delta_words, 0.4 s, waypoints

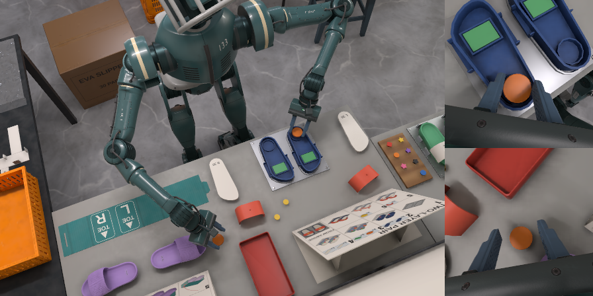R -66 1307 278, 51 85 -17, -31 -1 -95, 54. L 242 1303 691, -21 85 -48, -92 0 40, 41. Base. Camera 1364, -4 90 43, 100 4 0

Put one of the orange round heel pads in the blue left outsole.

R down 12 tipaway 0 L near 1 tipaway 0 close 4 B500500500
